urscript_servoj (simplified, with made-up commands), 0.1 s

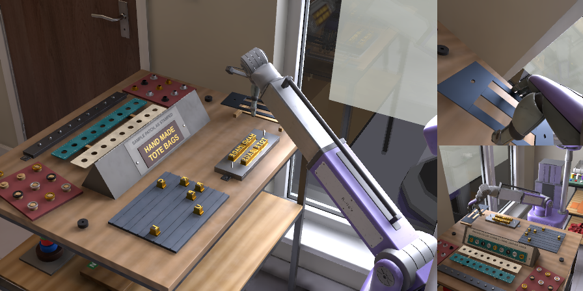R joints 21 118 225 -31 -100 55, 655 -323 60, 0 5 -100, 6 -100 -5, 81, tips 15 -3 123, 21 93 122, 4 92 123, -13 94 120, -28 87 105. Torso joints 289. Base. Camera -86 1203 1021, 42 -72 -55, -86 -51 1
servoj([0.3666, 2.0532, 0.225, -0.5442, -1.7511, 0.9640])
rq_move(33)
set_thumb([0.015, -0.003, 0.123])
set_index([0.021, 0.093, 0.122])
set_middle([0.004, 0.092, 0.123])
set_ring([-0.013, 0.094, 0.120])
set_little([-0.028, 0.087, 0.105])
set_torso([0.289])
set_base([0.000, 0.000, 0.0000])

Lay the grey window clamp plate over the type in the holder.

servoj([0.3563, 2.0714, 0.205, -0.4978, -1.7069, 0.8473])
rq_move(74)
set_thumb([0.018, 0.050, 0.113])
set_index([0.020, 0.057, 0.120])
set_middle([0.004, 0.085, 0.123])
set_ring([-0.013, 0.087, 0.120])
